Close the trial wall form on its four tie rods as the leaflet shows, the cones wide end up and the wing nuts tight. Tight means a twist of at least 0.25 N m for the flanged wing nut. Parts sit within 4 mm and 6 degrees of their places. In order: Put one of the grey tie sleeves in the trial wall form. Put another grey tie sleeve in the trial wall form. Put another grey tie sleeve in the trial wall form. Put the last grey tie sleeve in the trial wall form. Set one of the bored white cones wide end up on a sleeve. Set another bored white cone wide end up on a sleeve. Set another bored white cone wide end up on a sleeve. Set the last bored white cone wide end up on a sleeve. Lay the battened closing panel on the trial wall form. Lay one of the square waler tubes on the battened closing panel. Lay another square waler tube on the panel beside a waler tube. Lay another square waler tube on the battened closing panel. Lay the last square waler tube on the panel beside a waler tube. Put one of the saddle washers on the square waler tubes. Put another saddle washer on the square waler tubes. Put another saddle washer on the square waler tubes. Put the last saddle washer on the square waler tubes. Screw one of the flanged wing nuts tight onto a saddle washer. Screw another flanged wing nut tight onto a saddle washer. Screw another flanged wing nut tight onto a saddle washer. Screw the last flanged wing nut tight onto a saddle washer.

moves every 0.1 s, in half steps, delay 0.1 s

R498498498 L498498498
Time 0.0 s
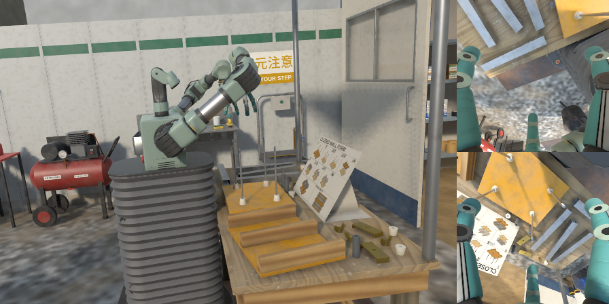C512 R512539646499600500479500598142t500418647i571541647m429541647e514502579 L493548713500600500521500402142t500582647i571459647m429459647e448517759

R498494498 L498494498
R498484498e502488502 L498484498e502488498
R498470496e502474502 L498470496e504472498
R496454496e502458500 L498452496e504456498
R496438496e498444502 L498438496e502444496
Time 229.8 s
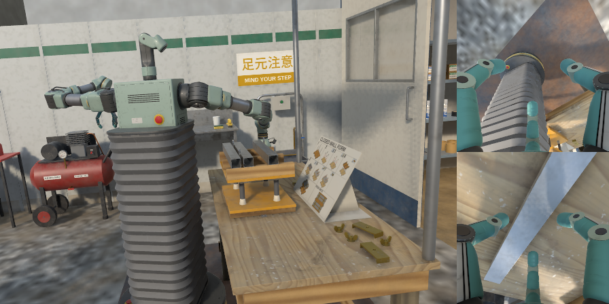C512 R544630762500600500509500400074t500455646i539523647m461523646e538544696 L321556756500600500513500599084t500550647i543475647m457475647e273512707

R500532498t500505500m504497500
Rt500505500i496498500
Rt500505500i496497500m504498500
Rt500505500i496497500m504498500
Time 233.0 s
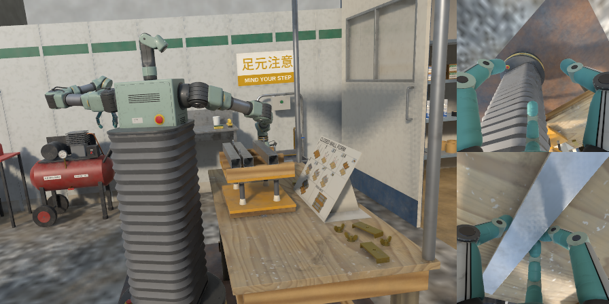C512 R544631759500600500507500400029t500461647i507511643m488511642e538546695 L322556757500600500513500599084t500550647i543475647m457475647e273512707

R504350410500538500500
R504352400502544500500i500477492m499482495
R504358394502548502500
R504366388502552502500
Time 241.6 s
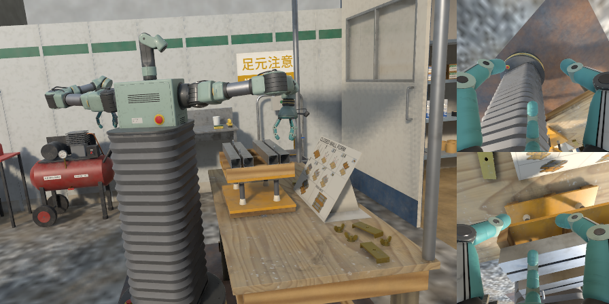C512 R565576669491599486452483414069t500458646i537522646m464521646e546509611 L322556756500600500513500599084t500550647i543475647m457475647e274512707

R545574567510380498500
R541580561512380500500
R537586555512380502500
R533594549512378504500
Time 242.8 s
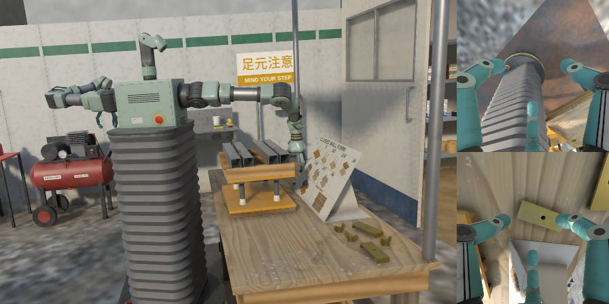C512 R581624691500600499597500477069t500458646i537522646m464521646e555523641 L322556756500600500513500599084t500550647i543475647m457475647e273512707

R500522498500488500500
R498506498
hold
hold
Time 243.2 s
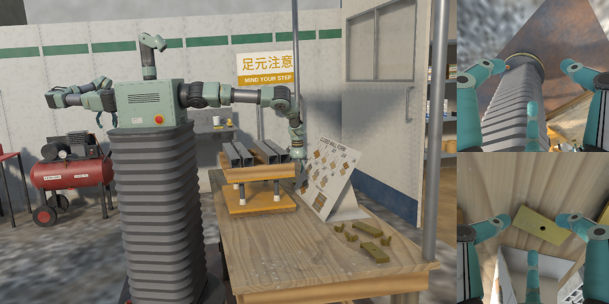C512 R581630691500600500599500488069t500458646i537522646m464521646e555526644 L322556756500600500513500599084t500550647i543475647m457475647e273512707

hold
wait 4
R498512498502500500500
R498530498
R498546498
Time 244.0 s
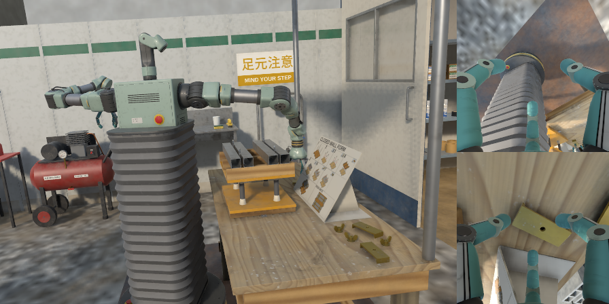C512 R581631692500600500599500488069t500458646i537522646m464521646e555526644 L322556756500600500513500599084t500550647i543475647m457475647e273512707

R498550498t500503500i497498500m504498500e499526534
R498536498t500511500i490494500m510494500
R500520500t500511500i490494500m510494500
Rt500511500i490494500m510494500
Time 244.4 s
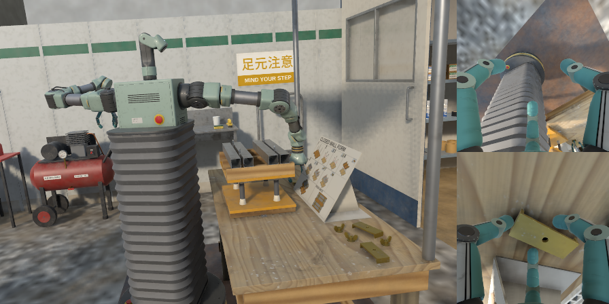C512 R581638692499600500599501488056t500464646i531518647m469518647e554530648 L322556756500600500513500599084t500550647i543475647m457475647e273512707

Rt500497500i490494500m510494500
Ri490494500m499501500
Rt500504499i497499498m504499498
Rt500510498i493497496m509497496
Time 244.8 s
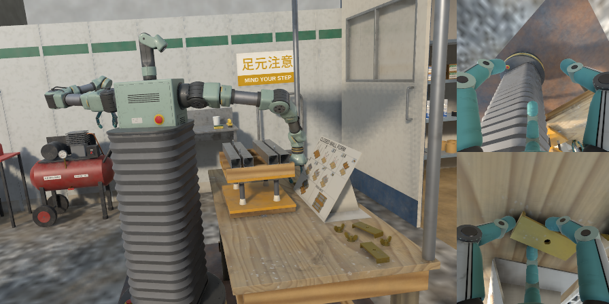C512 R581639692500600500599500488048t500464646i525513648m472514647e554530649 L321556756500600500513500599084t500550647i543475647m457475647e273512707

R498498498t500512498i490496495m514494495
Ri489495496
Rm512493496
Rt500507498
Ri489495496
Rm512494496
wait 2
R496480502500504500500
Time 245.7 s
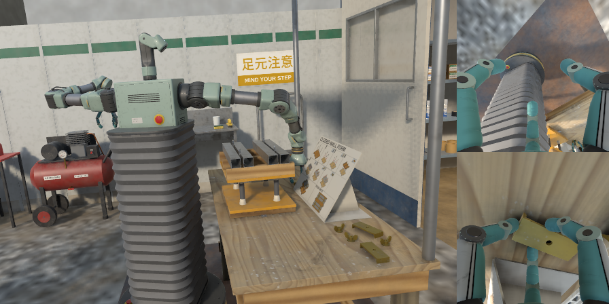C512 R581639691499600500599501488043t500470646i525514646m474514646e554530649 L322556756500600500513500599084t500550647i543475647m457475647e273512707

R492462508500506500500
R488436514500516500500
R484418518500524498500
R480404520500536498500
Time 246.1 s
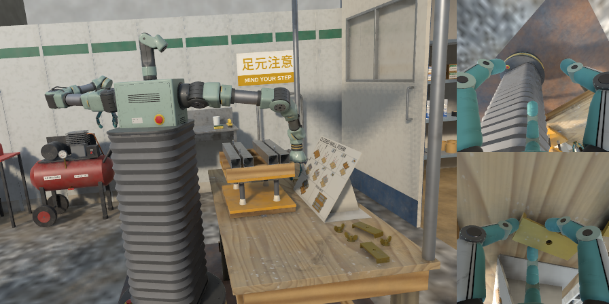C512 R580633693499600500599501484043t500470646i525514646m474514646e555528647 L322556756500600500513500599084t500550647i543475647m457475647e273512707

R476394522500546498500i488496496m513495496
R471374527500564500500
R465356531500582500500
R459340531500600500500
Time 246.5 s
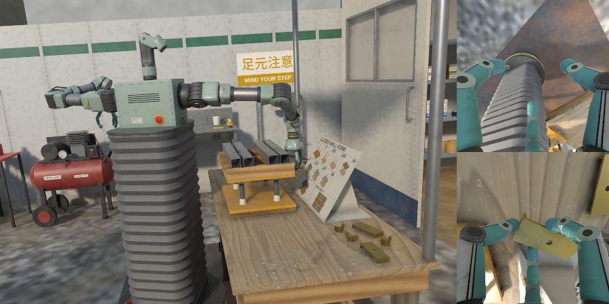C512 R576617697500600500591500459043t500471646i525514646m474515647e555522641 L322556756500600500513500599084t500550647i543475647m457475647e273512707

R453332529500610500500
R448332525500618500500
R444334521500620500500
R440340513500622500500
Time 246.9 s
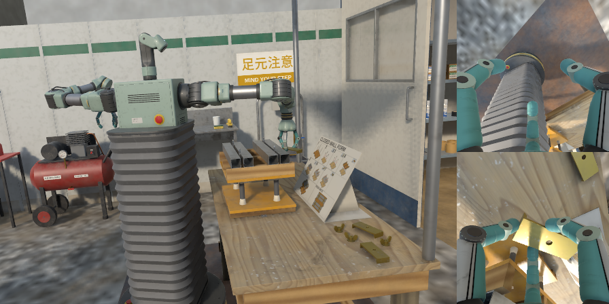C512 R570592702500600500554500416043t500471646i525514646m474515647e554517635 L322556756500600500513500599084t500550647i543475647m457475647e273512707

R434344507500622500500
R430348499500624500500i488497496m514495495
R424352489500624500500
R415360474500624502500
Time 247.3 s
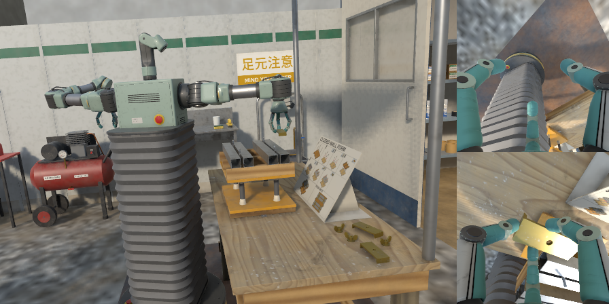C512 R560568703501600501491501400043t500471646i525514646m474515647e554515633 L322556756500600500513500599084t500550647i543475647m457475647e273512707

R407372454500622502500
R405404428500618502500e495498470
R410440402498612502500e487504442
R432496379498608502500e472518405 Le500502504
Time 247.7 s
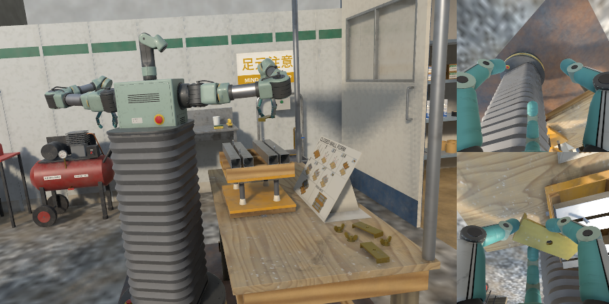C512 R546549697501600501433501426043t500471646i525514646m474515647e553513631 L322556756500600500513500599084t500550647i543475647m457475647e273512707

R457544367498602502500i488498496m513496495e458532373 Le502500506
R487580370498594502500e445544363
R510596384500580504500
R518588412500558502500
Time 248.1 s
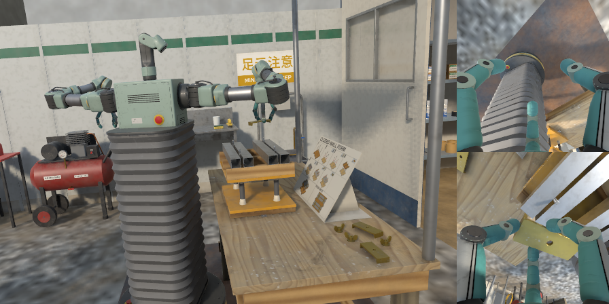C512 R540555677501600500404501471043t500472646i525515646m474516647e548517614 L321556756500600500513500599084t500550647i543475647m457475647e273512707

R519566440500538502500
R511538466
hold
hold
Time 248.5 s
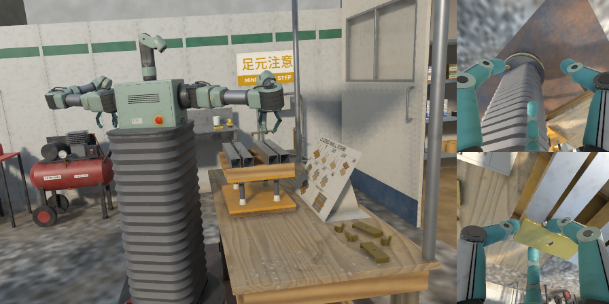C512 R543566668500600500400500492043t500472646i525515646m474516647e540523600 L322556756500600500513500599084t500550647i543475647m457475647e274512707

hold
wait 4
R500498496
Rt501504498m514496495
hold
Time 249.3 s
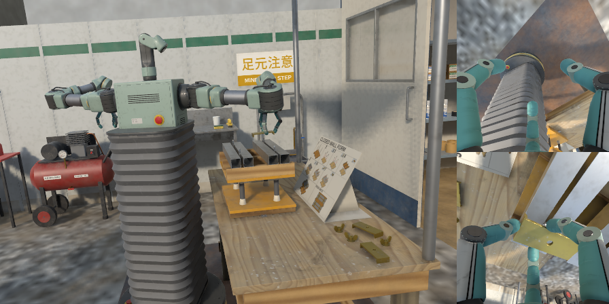C512 R543566667500600499400500492043t500472646i525515646m474516647e540523599 L322556756500600500513500599084t500550647i543475647m457475647e274512707

hold
hold
R502510500498502504500
R504522500498502508500
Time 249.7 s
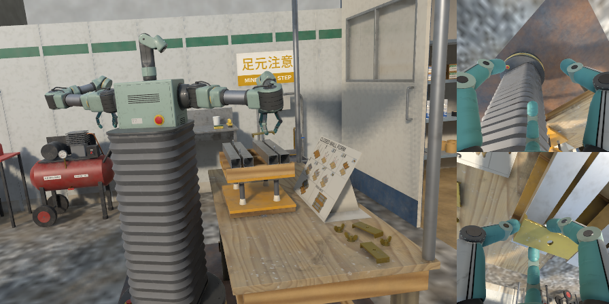C512 R543566667500600499400500492043t500472645i525516646m474517647e540523599 L321556756500600500513500599084t500550647i543475647m457475647e274512707

R506530500498500510500
R504530500498500508500
R504524498
R500516498
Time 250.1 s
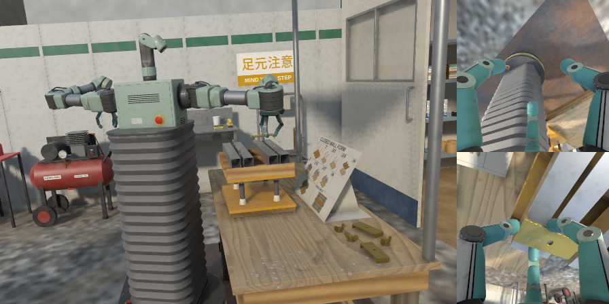C512 R544571667496600498400496493043t500472645i525516646m474517647e540524599 L321556756500600500513500599084t500550647i543475647m457475647e274512707

R500510498
hold
R498500498
hold
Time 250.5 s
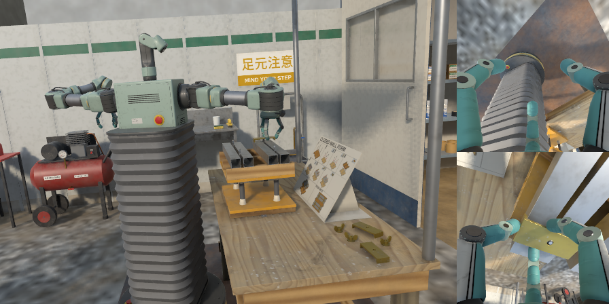C512 R544573667495600498400495493043t500472645i525516646m474517647e540524599 L322556756500600500513500599084t500550647i543475647m457475647e274512707

hold
R500500498
R500504498
R500508498
R500510498t500502500i491498498m511496497
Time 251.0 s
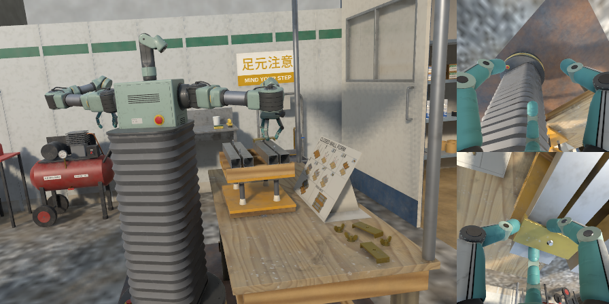C512 R544574667495600498400495493043t500472645i525516646m474517647e540524599 L321556756500600500513500599084t500550647i543475647m457475647e274512707

R500506498t500501500i497499499m504499499
Rt500499500i501500500m499500500
R500498498t500498500i501501500m498501500
Rt500496500i502502500m497502500
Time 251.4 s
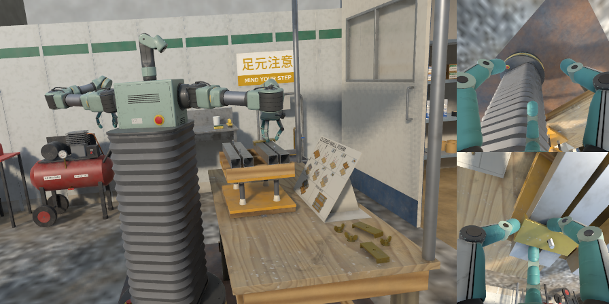C512 R544575667495600498400495493045t500471645i526516647m473517647e540525599 L321556756500600500513500599084t500550647i543475647m457475647e274512707

Rt500492501i507504500m494503500
Rt500493501i507503500
Rt500495501m496501500
hold
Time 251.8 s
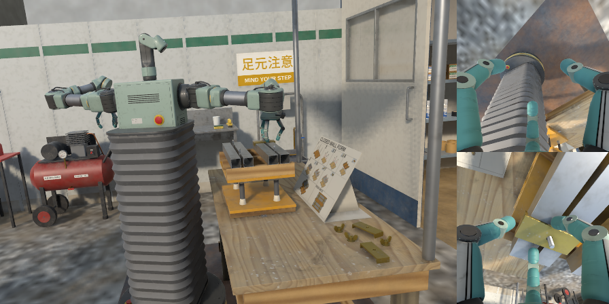C512 R544575667495600498400495493058t500464646i532519647m468520647e540525599 L321556756500600500513500599084t500550647i543475647m457475647e274512707

Rt500498500
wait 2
R496498498
R490498496
R484498496e498512498
R480498496e498510498
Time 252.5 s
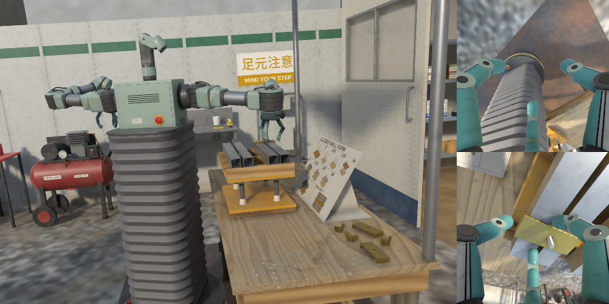C512 R544575667495600498400495493062t500461646i533520647m466520647e540525599 L321556756500600500513500599084t500550647i543475647m457475647e274512707

R480498496
hold
hold
hold
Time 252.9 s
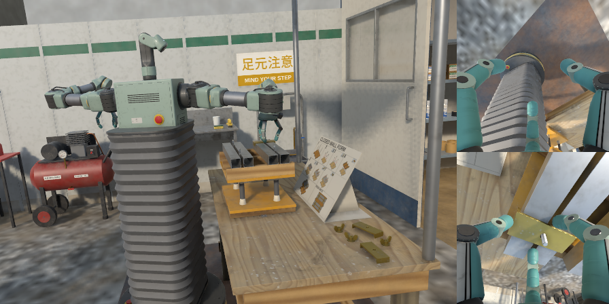C512 R541575667495600498400495493062t500461646i533520647m466520647e539526599 L321556756500600500513500599084t500550647i543475647m457475647e274512707

hold
R504484498
R510466500
R520438502502500498500
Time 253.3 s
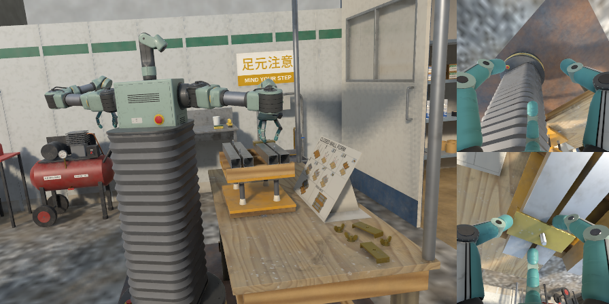C512 R541574667495600498400495493062t500461646i533520647m466520647e539526599 L321556756500600500513500599084t500550647i543475647m457475647e274512707

R528418501502500496500
R528418503504500494500
R524434502504500492500e508480512
R516458502
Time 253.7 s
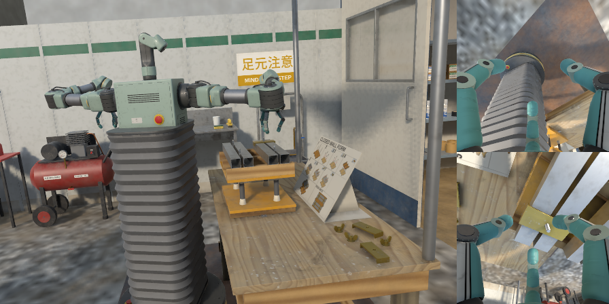C512 R545563668497600499400497493062t500461646i533520647m466520647e540521600 L321556756500600500513500599084t500550647i543475647m457475647e274512707

hold
hold
hold
hold
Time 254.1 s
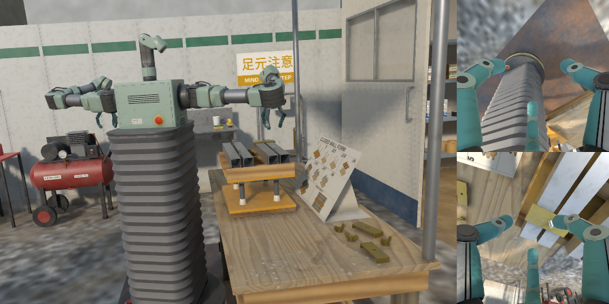C512 R547560668500600500400500493062t500461646i533520647m466520647e541520601 L321556756500600500513500599084t500550647i543475647m457475647e274513707

B500500501
B500497510
B501491526
R500498498 B502485545
B502481558
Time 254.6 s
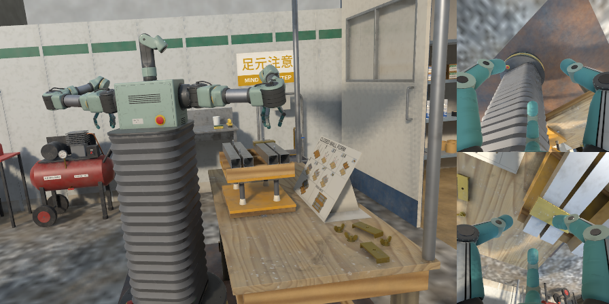C512 R547559674500600500401500489062t500461646i533520647m466520647e544520604 L318556752500600500508500600084t500550647i543475647m457475647e273512703

B503479566
B503478567
B503480561
B502484549
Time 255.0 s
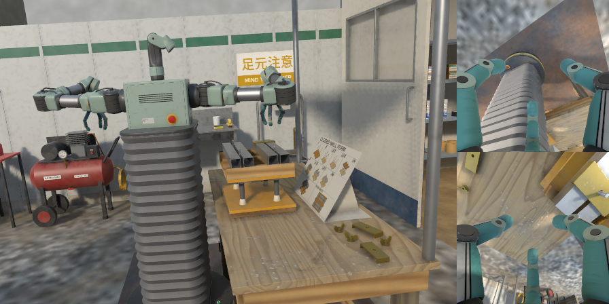C512 R550560699500600500404500471062t500461646i533520647m466520647e558520629 L311556734500600500490500600084t500550647i543475647m457475647e274513678

B501489532
B500495514
hold
hold
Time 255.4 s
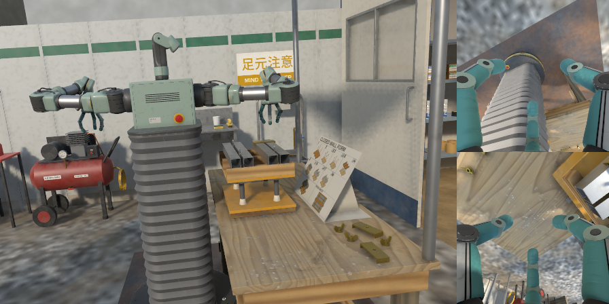C512 R550560710499600500407499463062t500461646i533520647m466520647e564520644 L308556726500600500482500598084t500550647i543475647m457475647e277513664

hold
hold
hold
hold
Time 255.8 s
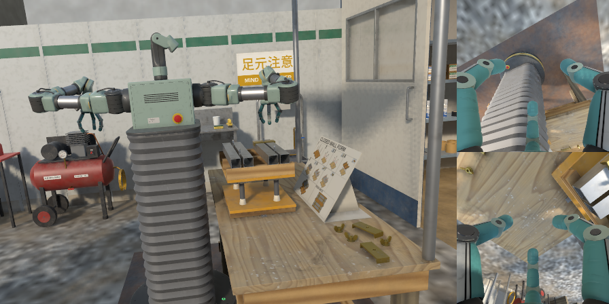C512 R549560709500600500407500463062t500461646i533520647m466520647e564520643 L308556725500600500482500598084t500550647i543475647m457475647e277513664

hold
hold
hold
Re501490498
Re500478494
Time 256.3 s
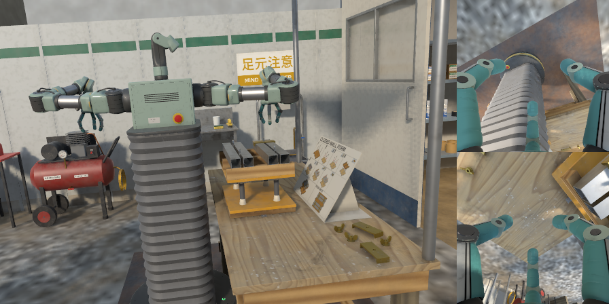C512 R550560709500600500407500463062t500461646i533520647m466520647e564520643 L308556726500600500483500598084t500550647i543475647m457475647e277513664

Re498462491 Le501496498
Re496454493
Re495448488
Re494446492
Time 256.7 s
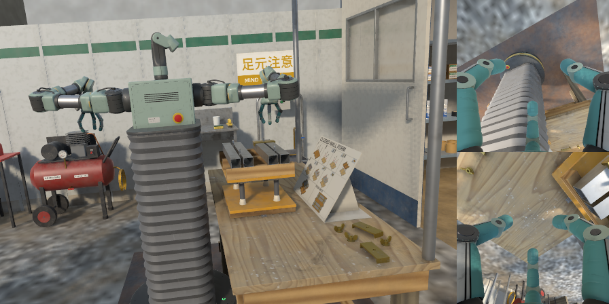C512 R550560709500600500407500463062t500461646i533520647m466520647e564516642 L308556726500600500482500598084t500550647i543475647m457475647e277512664

Re492440491
Re491440495
Re489436495
hold
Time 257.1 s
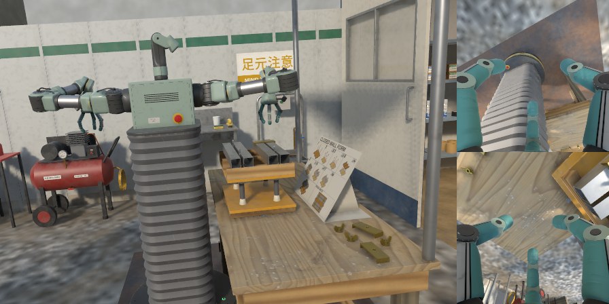C512 R550560709500600500407500463062t500461646i533520647m466520647e563507640 L308556726500600500482500598084t500550647i543475647m457475647e277512664

Re494466500
hold
hold
hold
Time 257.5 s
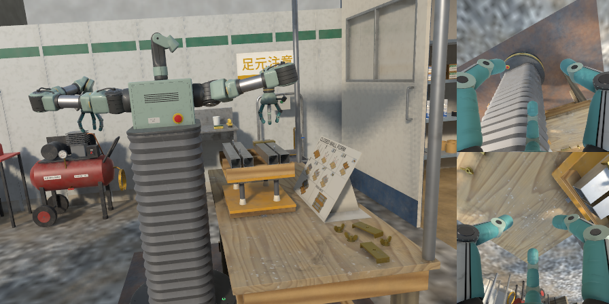C512 R550560709500600500407500463062t500461646i533520647m466520647e562501640 L308556726500600500482500598084t500550647i543475647m457475647e277512664

hold
R511508499500498500500t500496500i504502500m496502500
R525524501500496500500
R550550507500484500500
R570572510500472500500
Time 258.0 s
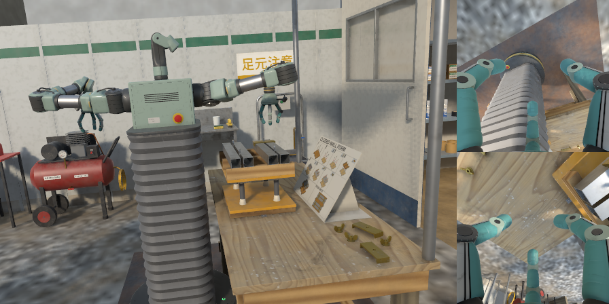C512 R551561709500600500407500463067t500458646i536521647m464521647e562500640 L308556726500600500482500598084t500550647i543475647m457475647e277512664

R578584511500460500500
R576584510501454498500
R567574507501454498500
R557564506501456498500e508518521
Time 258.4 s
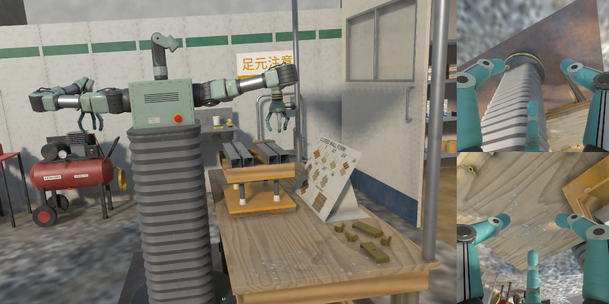C512 R562573711499600500415499447070t500457646i537521647m463521647e563502642 L308556726500600500482500598084t500550647i543475647m457475647e277512664

R546554505501462498500
R541546504502466499500
R536542504502468499500
R534540504500470500500
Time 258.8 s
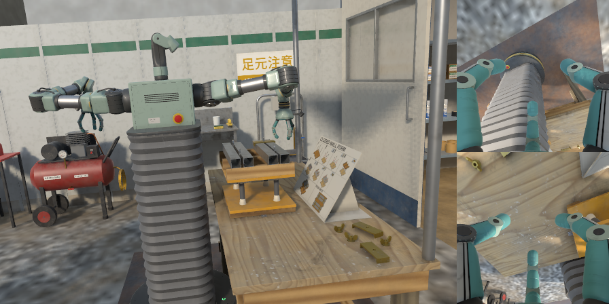C512 R570583713500600500429499430070t500457646i537521647m463521647e564505645 L308556726500600500482500598084t500550647i543475647m457475647e277512664

R532538503500472500500
R532536503500472500500
R532536503500470500500
R532538503501468498500
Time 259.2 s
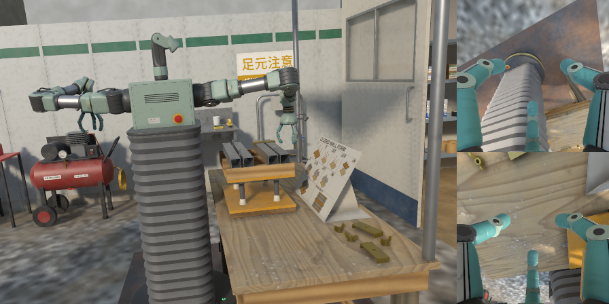C512 R575589714499600500441499419070t500457646i537521647m463521647e565506648 L308556726500600500482500598084t500550647i543475647m457475647e277512664

R534540504501466498500
R534542504501466498500
R534538504500468500500
R532536503500470500500
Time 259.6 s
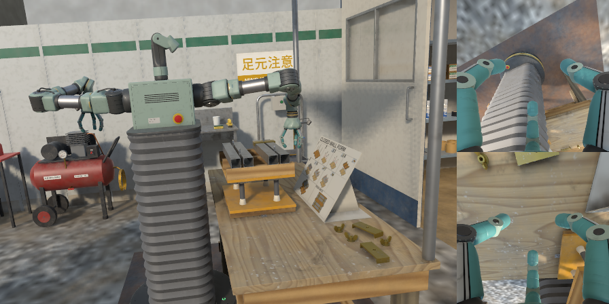C512 R580595715500600500456500410070t500457646i537521647m463521647e566508652 L308556726500600500483500598084t500550647i543475647m457475647e277512664

R532536503500470500500
R535540502501468498500
R536544504502466499500
R541546504502466499500
